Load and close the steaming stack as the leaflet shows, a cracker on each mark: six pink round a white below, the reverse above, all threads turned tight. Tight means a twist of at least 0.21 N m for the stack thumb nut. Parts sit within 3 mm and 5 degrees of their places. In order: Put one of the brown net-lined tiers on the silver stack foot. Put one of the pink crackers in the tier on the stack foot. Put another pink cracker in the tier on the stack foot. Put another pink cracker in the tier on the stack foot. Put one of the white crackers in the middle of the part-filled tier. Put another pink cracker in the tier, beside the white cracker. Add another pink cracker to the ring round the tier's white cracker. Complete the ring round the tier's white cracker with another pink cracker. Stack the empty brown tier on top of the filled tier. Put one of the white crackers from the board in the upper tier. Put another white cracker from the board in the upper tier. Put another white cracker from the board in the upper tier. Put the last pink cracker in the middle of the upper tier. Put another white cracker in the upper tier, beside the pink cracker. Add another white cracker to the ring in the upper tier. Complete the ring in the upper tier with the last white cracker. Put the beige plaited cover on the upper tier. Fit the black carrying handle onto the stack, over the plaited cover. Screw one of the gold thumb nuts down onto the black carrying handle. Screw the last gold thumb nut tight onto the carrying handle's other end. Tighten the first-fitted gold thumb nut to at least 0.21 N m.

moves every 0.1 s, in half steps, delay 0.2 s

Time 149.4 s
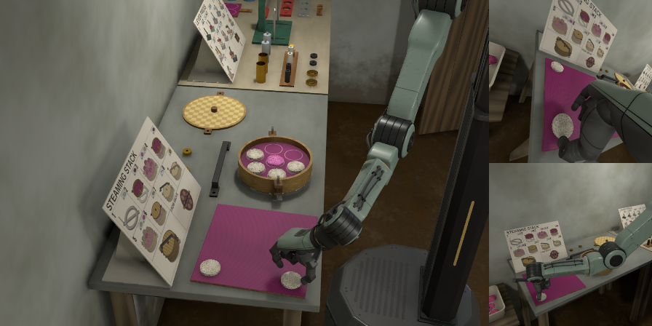C537 R531795519500600500427500568041t520515642i520597643m508552590r487548580e598726576

R502524501t500502497i500499497
R502520501t501505492i501495492
R502516501t501505492i501496492
R499516502t502505492i502496492
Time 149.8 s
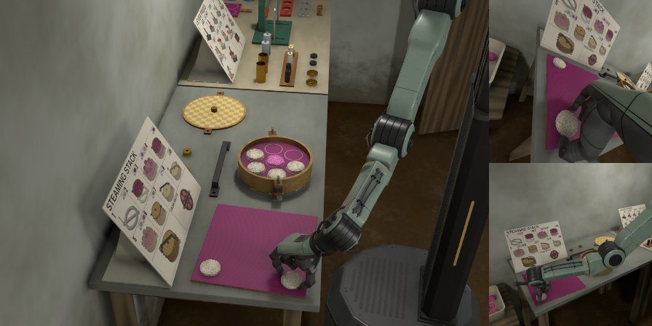C537 R531801519500600500427500568039t520516640i520596641m508552590r487548580e597725574

R500512500t501504494i501496495
R500508500t500501502i500498501m500500499
R499504502t500502504i500496503m500500497r500501498
Rt500505503i501494502m500499496r500500496
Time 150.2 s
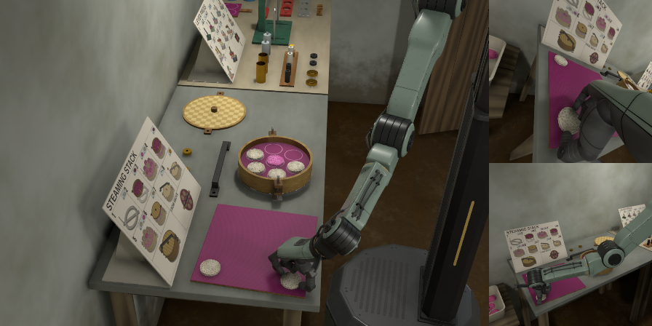C537 R531804519500600500427500568032t521522630i521592631m508552590r487548580e597724574

Rm500500496
Rt500506498i501494497m500500496r500500496
Rm500500496r500500497
R502506504m500500496r500500497
